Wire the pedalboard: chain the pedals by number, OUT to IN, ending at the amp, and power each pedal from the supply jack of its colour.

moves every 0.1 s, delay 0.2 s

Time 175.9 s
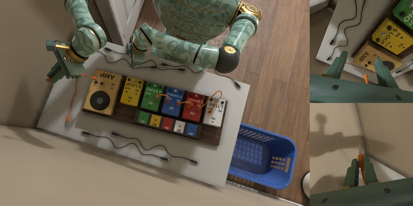C579 R410685309424552462455500590013e432686393 L474739345466594499504500400058e561682321

B480550473
B480551472
B481548473
B482544476
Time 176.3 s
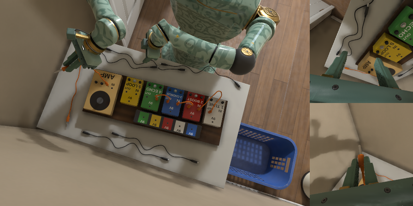C579 R424685319421552468463500593013e452686401 L491739350466594502496500400058e575682318

B484538479
B487530484
B492520490
B496509495
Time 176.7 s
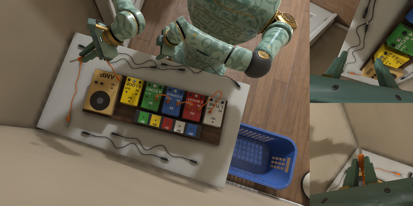C579 R435685327419552474469500595013e469686406 L504739352465594504489500401058e586682316

hold
hold
hold
hold
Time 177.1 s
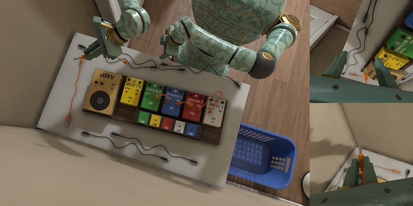C579 R436685328419552474470500595013e471686407 L505739353466594504488500401058e587682315

hold
hold
hold
hold
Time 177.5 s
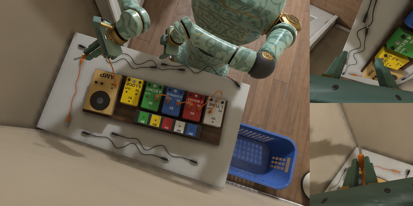C579 R436685328418552474470500595013e471686407 L506739353466594504488500401058e587682316

R511506521
R520513541 L499501501
R521517546 L496504502500500501500
R518521539501501499500 L493507502500500502500
